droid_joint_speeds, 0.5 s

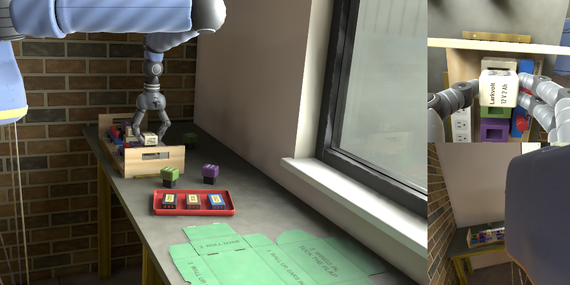R joints 98 48 -113 123 -73 -4 8, 607 -248 1002, -1 1 -100, -91 42 2, 48, tips 0 -35 176, 15 34 178, -15 35 178. Torso joints 840. Base. Camera -558 -1624 1518, 71 64 -28, 68 -73 6

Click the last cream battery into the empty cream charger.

[-0.07, -0.01, -0.02, -0.03, 0.04, -0.07, -0.01, 0.79, 0.000, 0.000, 0.000, 0.000, 0.000, 0.000, 0.000, 0.000, 0.000, 0.000, 0.000, 0.000, 0.000]
